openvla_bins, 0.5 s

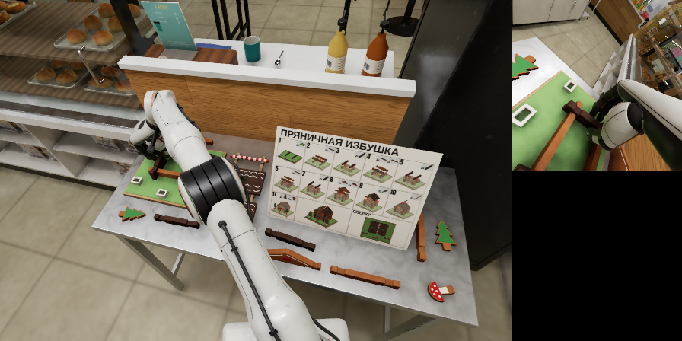R -350 -56 1055, 19 48 86, -95 -12 28, 24, tips 21 44 176, 34 89 178, 9 90 178, -14 57 91, -31 56 81. Base. Camera 837, -9 -60 -80

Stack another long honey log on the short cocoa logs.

138 108 101 128 128 128 33 128 130 128 128 126 128 128 125 128 128 128 129 128 128 131 128 128 128
